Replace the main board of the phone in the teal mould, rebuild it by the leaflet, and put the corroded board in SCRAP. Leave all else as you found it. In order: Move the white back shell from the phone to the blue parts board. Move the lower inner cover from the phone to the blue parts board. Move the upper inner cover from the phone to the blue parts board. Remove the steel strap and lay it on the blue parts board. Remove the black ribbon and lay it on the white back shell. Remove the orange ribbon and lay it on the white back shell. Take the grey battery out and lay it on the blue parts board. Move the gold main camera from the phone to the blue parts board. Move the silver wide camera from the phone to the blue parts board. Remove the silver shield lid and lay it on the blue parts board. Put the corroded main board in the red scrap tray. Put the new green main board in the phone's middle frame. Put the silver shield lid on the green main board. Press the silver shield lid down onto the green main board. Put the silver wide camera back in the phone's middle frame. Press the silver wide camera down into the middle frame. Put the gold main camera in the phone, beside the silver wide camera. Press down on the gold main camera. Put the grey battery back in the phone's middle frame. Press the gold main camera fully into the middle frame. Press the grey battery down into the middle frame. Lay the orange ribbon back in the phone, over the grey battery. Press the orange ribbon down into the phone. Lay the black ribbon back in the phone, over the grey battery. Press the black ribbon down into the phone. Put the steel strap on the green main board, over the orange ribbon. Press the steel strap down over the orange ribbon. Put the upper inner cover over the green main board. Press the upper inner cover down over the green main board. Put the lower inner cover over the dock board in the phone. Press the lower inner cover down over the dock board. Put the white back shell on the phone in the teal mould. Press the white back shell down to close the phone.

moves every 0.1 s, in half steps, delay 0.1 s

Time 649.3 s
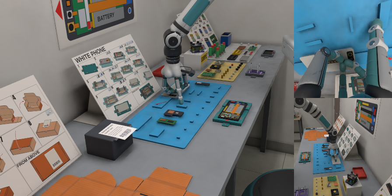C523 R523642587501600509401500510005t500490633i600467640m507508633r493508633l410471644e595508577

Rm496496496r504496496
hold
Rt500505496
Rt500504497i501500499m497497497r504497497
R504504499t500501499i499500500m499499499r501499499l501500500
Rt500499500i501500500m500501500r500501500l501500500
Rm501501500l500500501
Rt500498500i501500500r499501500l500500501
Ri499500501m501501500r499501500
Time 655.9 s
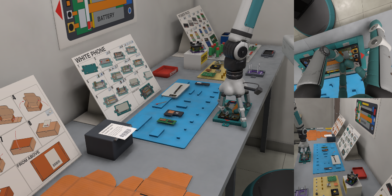C523 R575644531500600500401500515007t500488632i598468641m507509632r493509632l395465636e617490549

R502494501i501500499
R502492501i500500499
R501486502i498501501
R501478502
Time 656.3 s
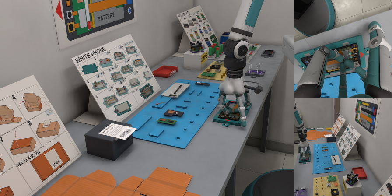C523 R575643531500600500401500515007t500488632i595469642m507509632r493509633l398466638e617489550

R502470501i495502502
R504460501
R504456501
R501472502
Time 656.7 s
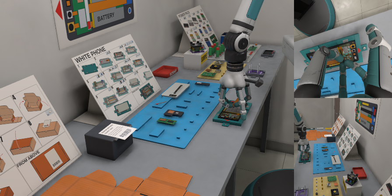C523 R575635531500600499401500515007t500488632i590471645m507509632r493509633l398466638e622486552

R499490502
hold
hold
hold
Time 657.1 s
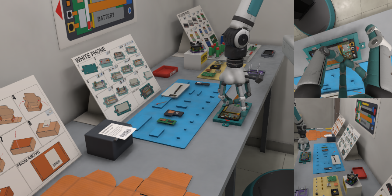C523 R575633531500600500401500515007t500488632i590471645m507509632r493509633l398466638e625484553

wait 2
R487498517t500505496r504496496
R469498535502500501500m497496497
R451498554i499500501r504497497
R436498569502500499500t500504497m498497498
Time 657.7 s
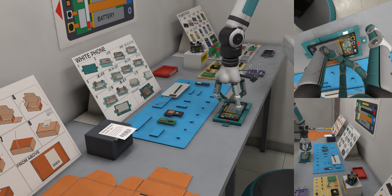C523 R570633536500600500401500515007t500488632i590471645m507509632r493509633l398466638e623485554

R425500580504500499500r503497497
R419498585
R419498587504498501500
R418498589506498502500
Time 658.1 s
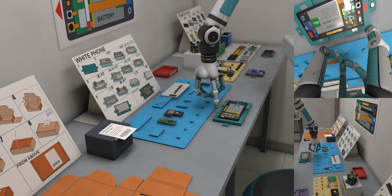C523 R553633553501600502401500515007t500488632i589471645m507509632r493509633l398467639e615489561

R416498588506500500500
R416498588506500500500
R416498588t500503497
R419500587504498501500
